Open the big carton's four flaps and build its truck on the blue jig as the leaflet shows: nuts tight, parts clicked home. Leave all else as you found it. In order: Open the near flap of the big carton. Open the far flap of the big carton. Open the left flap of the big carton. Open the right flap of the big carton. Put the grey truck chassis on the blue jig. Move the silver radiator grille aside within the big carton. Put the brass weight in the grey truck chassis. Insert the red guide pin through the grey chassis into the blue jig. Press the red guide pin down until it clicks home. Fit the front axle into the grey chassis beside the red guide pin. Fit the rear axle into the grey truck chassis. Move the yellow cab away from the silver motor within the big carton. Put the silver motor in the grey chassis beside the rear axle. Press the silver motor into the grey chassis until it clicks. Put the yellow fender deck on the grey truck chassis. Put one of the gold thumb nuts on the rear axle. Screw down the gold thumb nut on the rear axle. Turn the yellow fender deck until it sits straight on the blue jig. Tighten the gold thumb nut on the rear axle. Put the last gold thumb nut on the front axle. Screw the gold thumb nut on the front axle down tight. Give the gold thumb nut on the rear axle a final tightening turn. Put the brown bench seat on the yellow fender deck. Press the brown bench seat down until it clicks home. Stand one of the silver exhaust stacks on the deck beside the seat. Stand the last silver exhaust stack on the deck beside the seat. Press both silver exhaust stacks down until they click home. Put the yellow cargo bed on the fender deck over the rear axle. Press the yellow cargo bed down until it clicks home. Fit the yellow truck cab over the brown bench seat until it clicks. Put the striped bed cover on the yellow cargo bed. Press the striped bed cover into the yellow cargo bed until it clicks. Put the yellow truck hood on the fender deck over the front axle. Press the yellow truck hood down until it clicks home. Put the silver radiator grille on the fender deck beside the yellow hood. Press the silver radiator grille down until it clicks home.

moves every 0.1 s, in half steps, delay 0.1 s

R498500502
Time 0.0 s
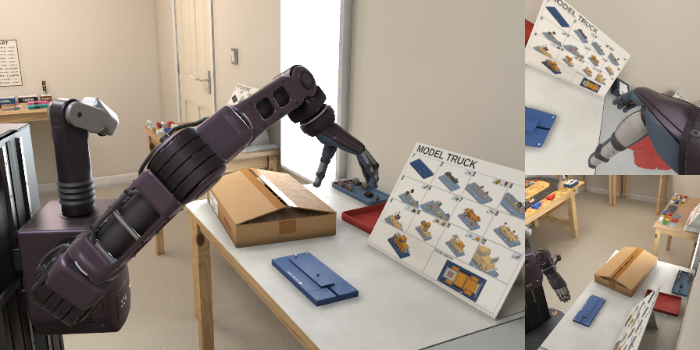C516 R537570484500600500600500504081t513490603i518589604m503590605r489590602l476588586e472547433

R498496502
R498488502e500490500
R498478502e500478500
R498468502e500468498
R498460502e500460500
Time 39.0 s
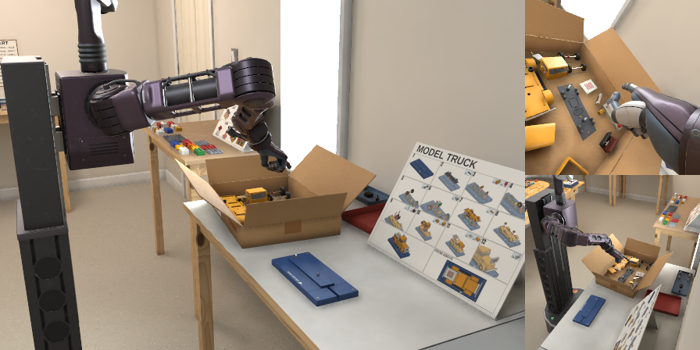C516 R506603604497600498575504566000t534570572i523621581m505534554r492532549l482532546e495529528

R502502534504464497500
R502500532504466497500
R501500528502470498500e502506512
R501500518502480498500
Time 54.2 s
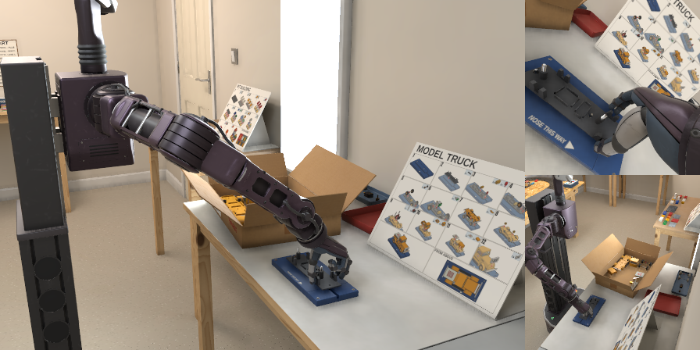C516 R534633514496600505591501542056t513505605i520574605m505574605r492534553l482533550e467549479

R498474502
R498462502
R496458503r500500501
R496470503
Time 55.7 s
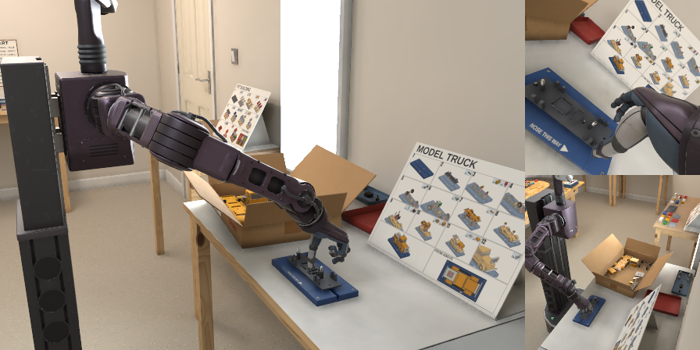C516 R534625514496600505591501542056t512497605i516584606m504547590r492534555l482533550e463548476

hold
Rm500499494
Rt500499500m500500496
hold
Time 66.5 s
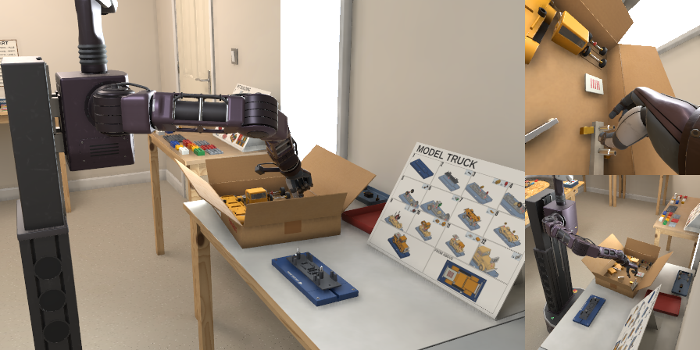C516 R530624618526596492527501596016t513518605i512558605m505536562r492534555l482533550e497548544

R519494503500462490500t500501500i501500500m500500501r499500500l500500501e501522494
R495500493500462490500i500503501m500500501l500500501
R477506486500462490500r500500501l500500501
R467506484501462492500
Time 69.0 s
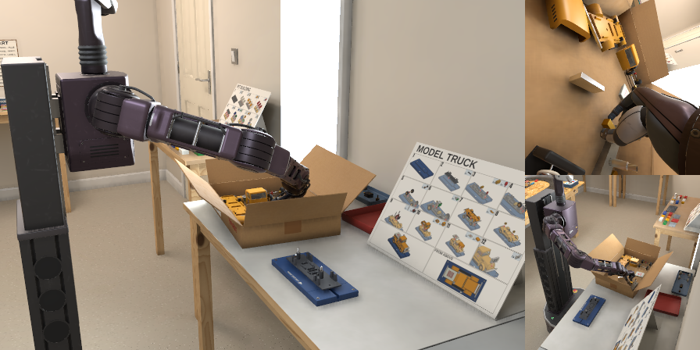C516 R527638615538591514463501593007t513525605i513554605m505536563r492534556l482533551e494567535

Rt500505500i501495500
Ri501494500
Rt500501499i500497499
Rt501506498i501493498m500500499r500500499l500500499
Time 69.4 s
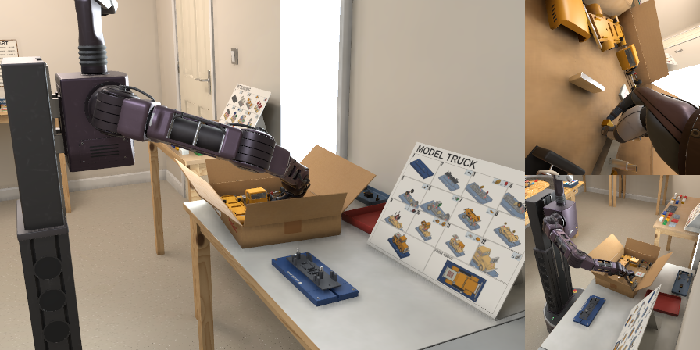C516 R527638615538591514463501593002t513528605i513550606m505536563r492534556l482533551e494567535

Rt501511496i502489496m500500497r500500497l501500498
R496500501t501513496i502488496
Rm500500497l501500498
Rt502513496m500500497r500500498l501500498
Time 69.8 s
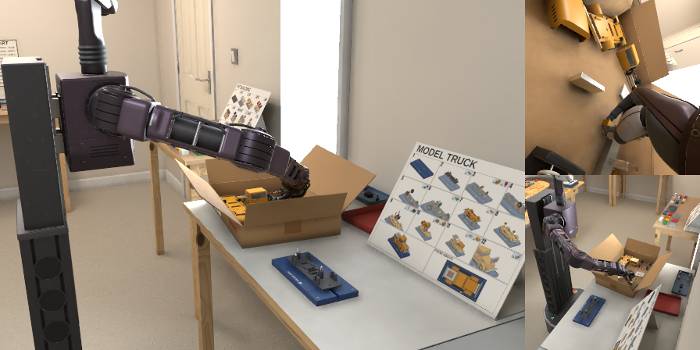C516 R527638615538591514463501593001t512529604i514548606m505536560r492534553l483533549e494567535

Rr500500498
Rm500500497r500500498l500500498
hold
R498494498i502488495m500500497r500500498l500500498e502492500
R497472484e505474481
R498446468e505458459
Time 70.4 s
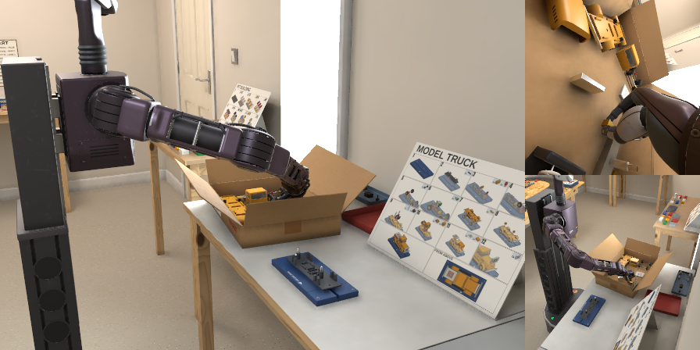C516 R527638615538591514463501593001t513529604i513549606m505537556r492534551l483533546e494566535

R499426447m500500498r500501498l500501498e501448435
R498418433e495448424
R497416425e485450415
R497416425e479456418
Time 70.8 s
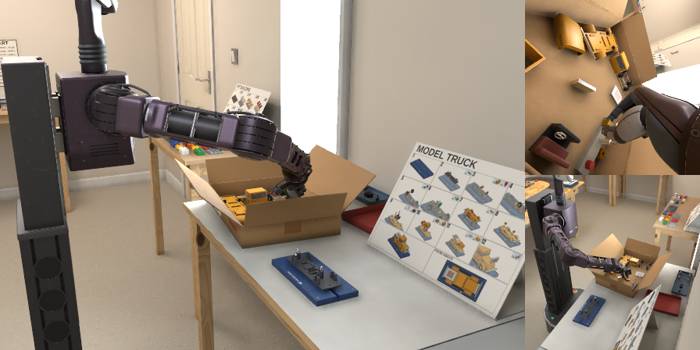C516 R527624604538591514463501593001t513529604i513548605m506537554r492534548l482533544e495556523

R497418425500498502500m500501499r499501499l500501500e474458421
R496422421
R497428413
R498436407
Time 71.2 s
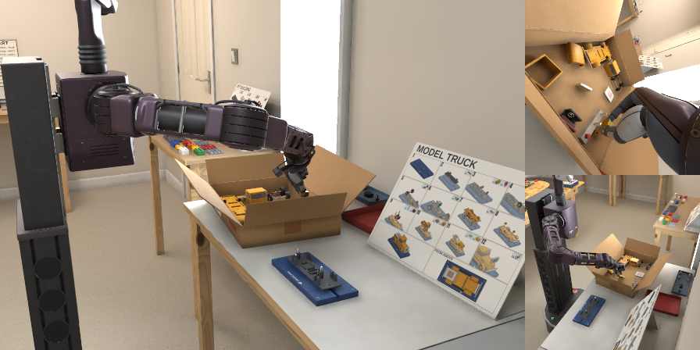C516 R527608588538591515462500593001t513529604i513548605m506538553r492535547l482534543e490548506

R499450401
R498466397500498500500
R499482391
R499494389
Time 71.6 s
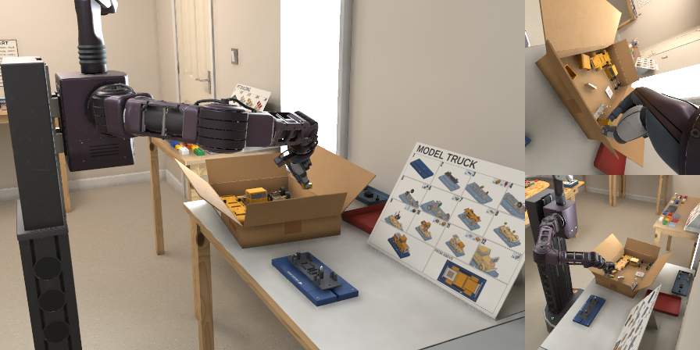C516 R527597568538591516462500592002t513529604i513548605m506538553r491536547l482534543e479545491

R499506389
R499516389
R498522395
R498530399498498500500
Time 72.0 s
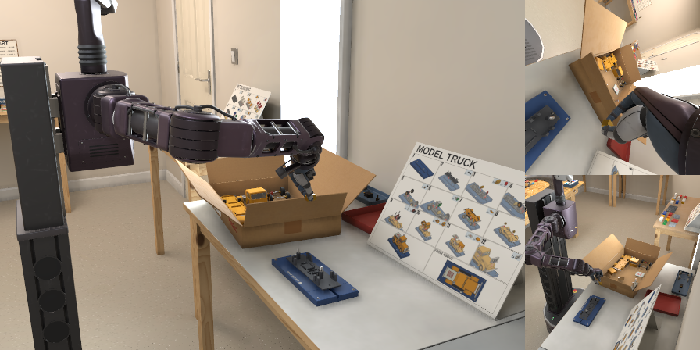C516 R527598544538591516461500592002t513529604i513548605m506538553r491536547l482534543e468547480

R498544419
R499560439
R500572465
R499578484e516510509
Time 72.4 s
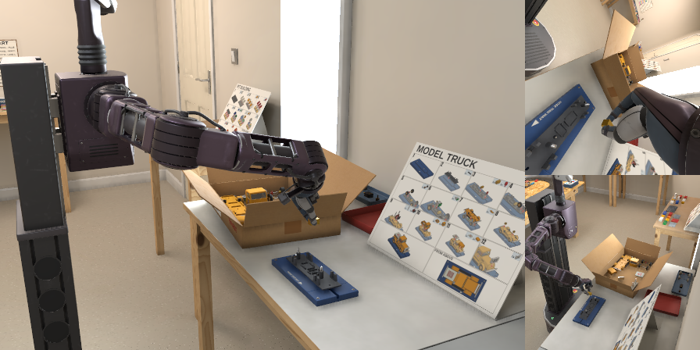C516 R527607527538591516460500592002t513529604i513548605m506538553r491536547l482534543e463548476

R500576498
R500574500
R498564500
R498548502
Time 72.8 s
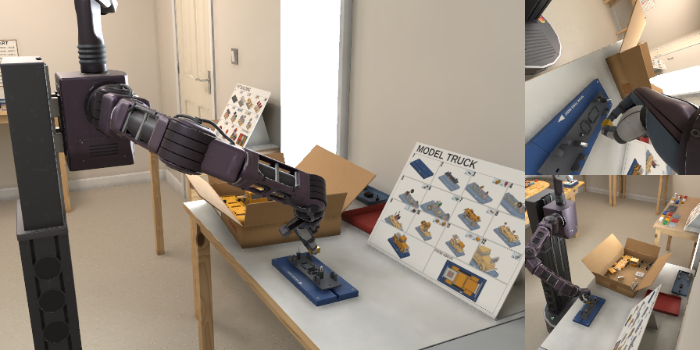C516 R527623524537591516460500592002t513529604i513548605m506538553r491536547l482534543e467551479

R498528502
hold
hold
R498498502
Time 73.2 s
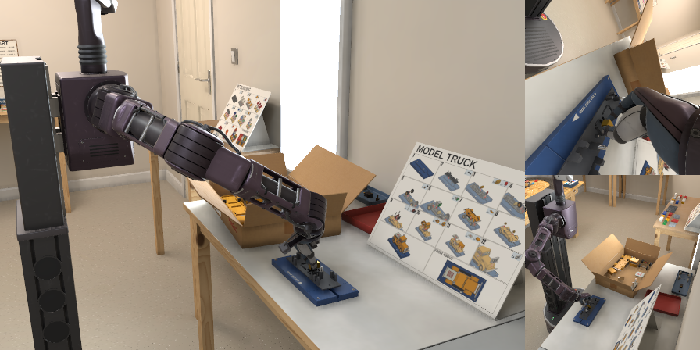C516 R527630524538591516461500592002t513529604i513548605m506538553r491536547l482534543e469554481

hold
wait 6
R500500502498502498500
R500504500
R498506500
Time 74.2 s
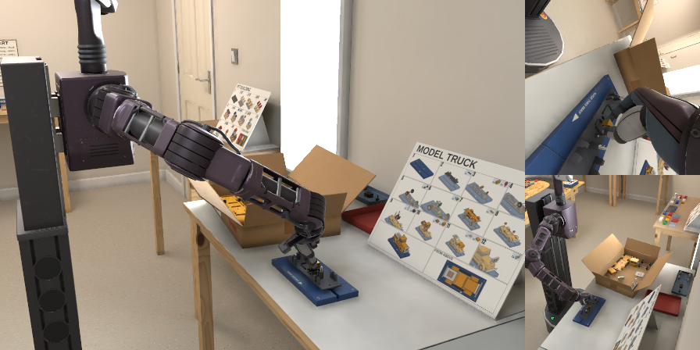C516 R527630524538591515461502592002t513529604i513548605m506538553r491536547l482534543e469554481

R498508500
R498508502
R498508502
R498506502
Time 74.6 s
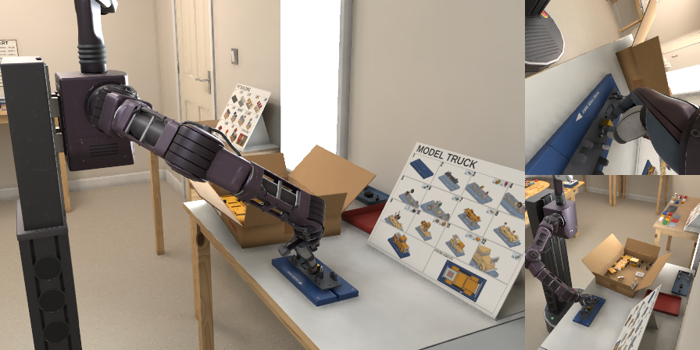C516 R527632524538591514461502592002t513529604i513548605m506538553r491536547l482534543e469554481

hold
hold
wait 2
Rt501506498i501494498
Rt499500500i500499500
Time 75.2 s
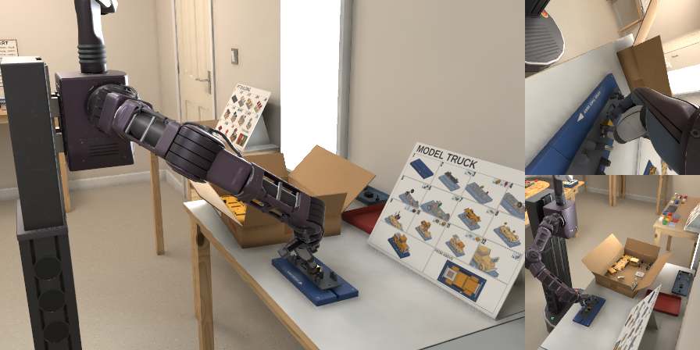C516 R527633524538591514461502592002t513529604i513548605m506538553r491536547l482534543e469555482

Rt500498500i500502500
Rt500496500i499504500
Rt500495500i499506500m500500502r500500501l500500501
Rt500495500i499507500m500497504r500499504l500500503
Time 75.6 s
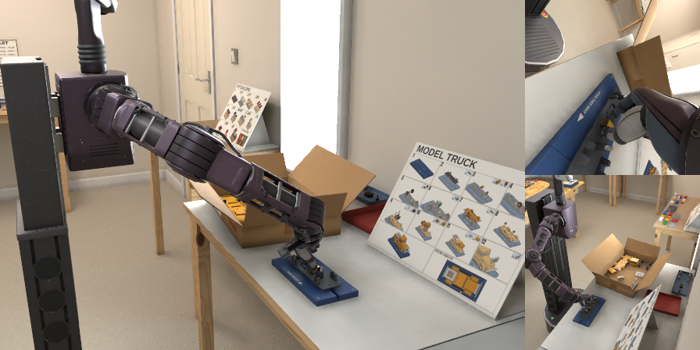C516 R527633524538591514461502592005t512526605i513550605m506538553r491536547l482534543e469555482

Rt500495500i499508500m500500505r500499503l500499503
Rt500495500i499508500m500498505r500499505l501498503
Rt500495500i499508501m500501506r500499504l501499503
Rt500500501r500499504l501499503
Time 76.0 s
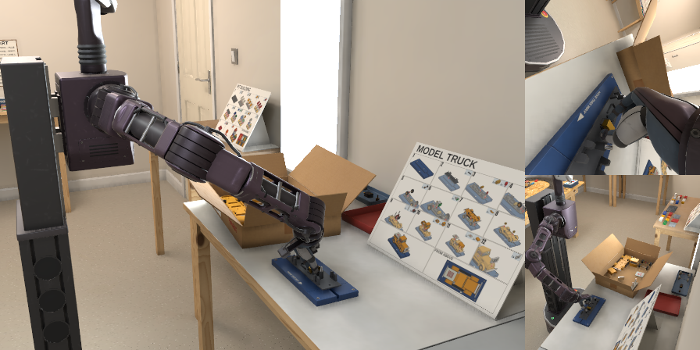C516 R527633524538591514461502592010t513522604i513553604m506537557r491534551l482533546e469555481

Rt500502500i499507502r500500502l500500502
Ri499508502r500500502
R499492504r500500501l500500501
R499476504
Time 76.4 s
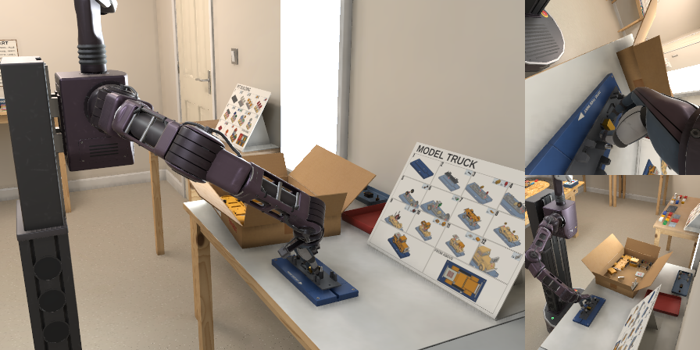C516 R527633524539591514462502592010t513522605i513554604m506537562r492534555l482533549e469555481

R499472504
R498482500i500497500
Ri501495499
R498498502i501495499
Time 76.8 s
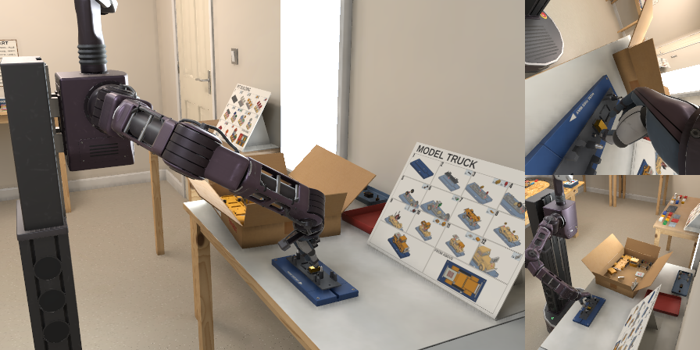C516 R527629524538591514461502592013t513523604i512561606m506537562r492534556l482533550e468553480

hold
hold
hold
R502478522498510500500t500498500i500501500
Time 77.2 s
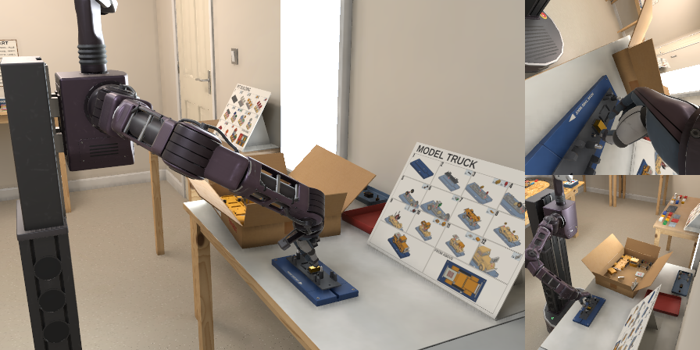C516 R527629524538591514461502592011t513523604i513556605m506537562r492534556l482533550e468553480

R508456545498520500500
R511446571500528502500
R513446585502534502500e514480508
R514448593502538502500
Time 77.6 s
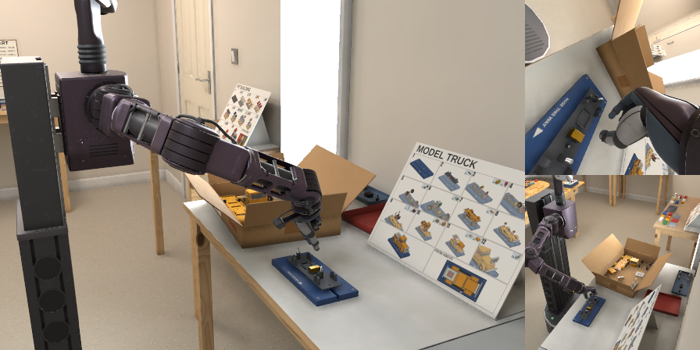C516 R529620535539592508476502597013t513521604i513557605m506537562r492534556l482533550e468551480

R516448593500540502500
R514448593501540504500
R514448593503540504500
R514448593502538502500e545472549
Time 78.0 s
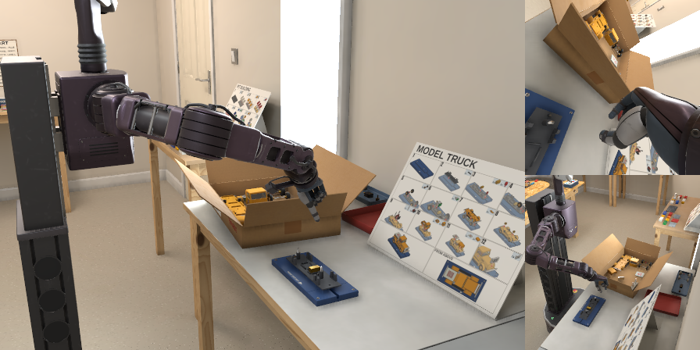C516 R532610553538592497504501600013t513521604i513557605m506537562r492534556l482533550e474546485

R516450593502540502500e549468558
R516460593500540502500e550478566
R516472593500540502500e550488574
R516494591502540502500
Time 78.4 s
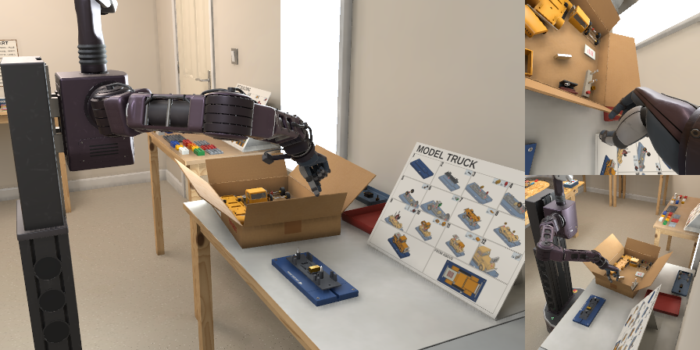C516 R536601572535593488531501595013t513521604i513557605m506537562r492534556l482533550e484541497

R516516591502540502500
R514542591502538502500
R513562587502538502500
R511576573502532500500
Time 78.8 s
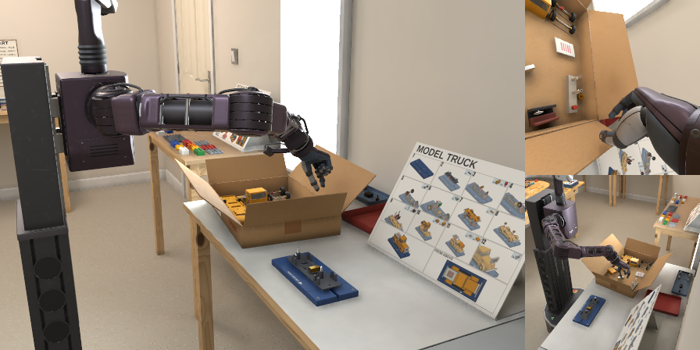C516 R539606590529594480556501583013t513521604i513557605m506537562r492534556l482533550e493543516

R509578553502524500500
R503576528502514500500
R499566508e498540523
R498542498e497522509
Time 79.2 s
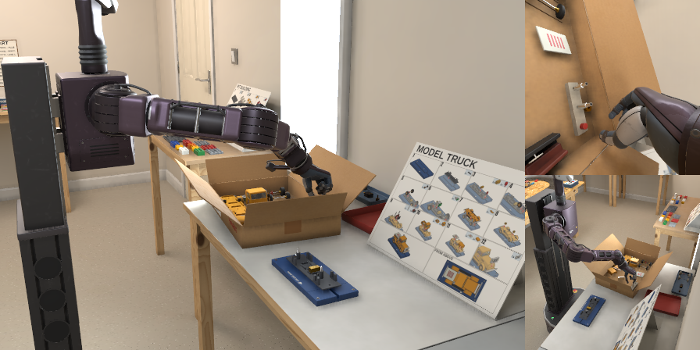C516 R541621600525594477567500574013t513521604i513557605m506537562r492534556l482533550e497554532

Re498508502
R496504501
hold
R498500500
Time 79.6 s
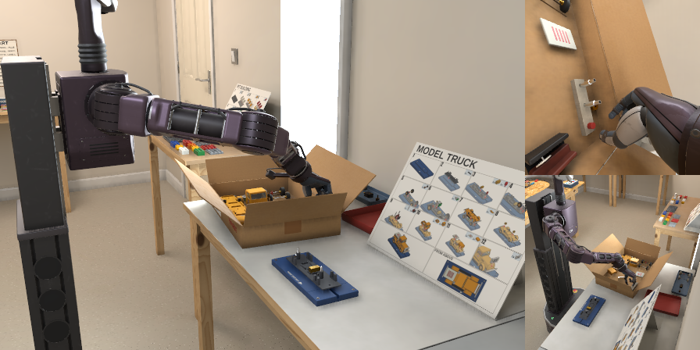C516 R541625600525594477567500574013t513521604i513557605m506537562r492534556l482533550e496557533

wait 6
R496506499
R495514497
R498526498500502500500
R498534500
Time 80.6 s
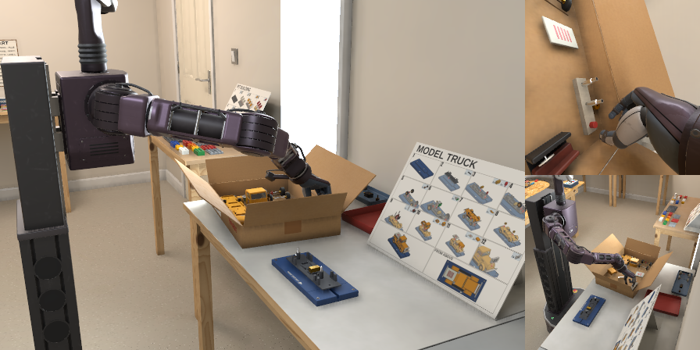C516 R540627599525594477567500574013t513521604i513557605m506537562r492534556l482533550e496558533

R496536503
R496530501
R498518500
hold
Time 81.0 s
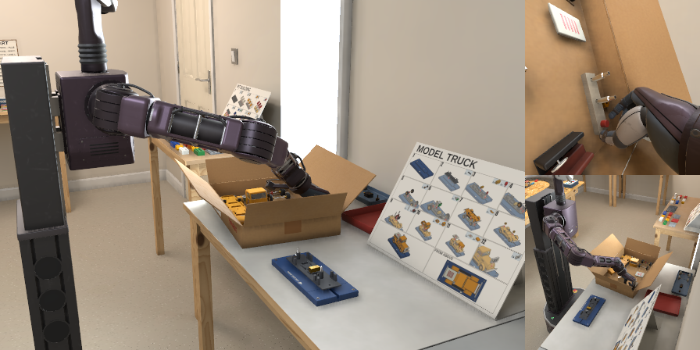C516 R540634599525594477568500573013t513521604i513557605m506537562r492534556l482533550e495562535

hold
hold
Rt500505500i500496500
hold
hold
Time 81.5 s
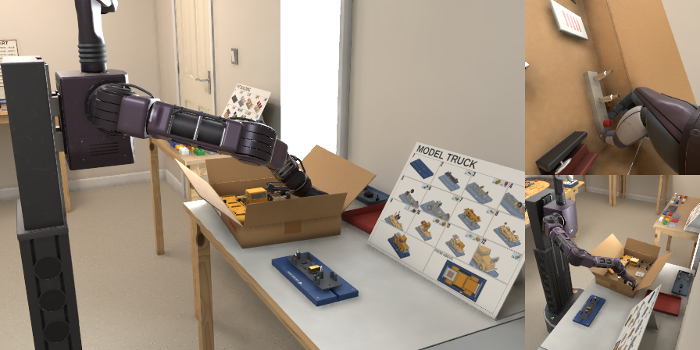C516 R541635599525594477568500573011t513523604i513556605m506537562r492534556l482533550e495563535

Rt500504500i500498500
Rt500503500i500501500
Rt500503500
Rt500504500
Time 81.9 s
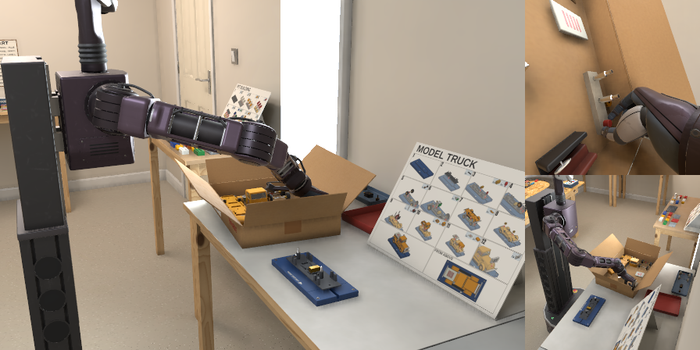C516 R541635599525594477568500573005t513528604i513555605m506537562r492534556l482533550e495563535

hold
Rt500504500
Rt500504500
Rt500502499i500497499
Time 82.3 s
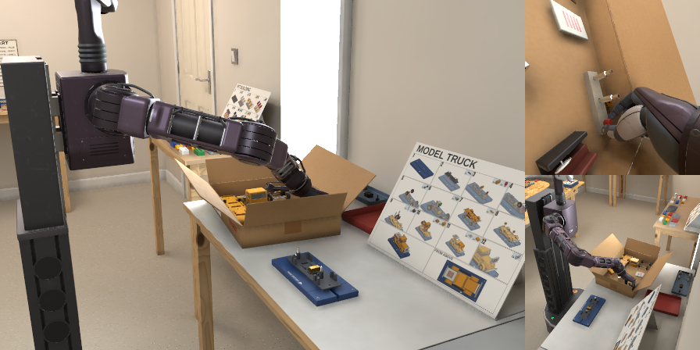C516 R541635599525594477568500573003t513531605i513555605m506537562r492534556l482533550e495563535

Rt501506497i501492498m500500498r500500498l500500498
R498500502m500500497l501500498
Rt501506498r500500497
Rt501507498i501494498m500500497l501500498
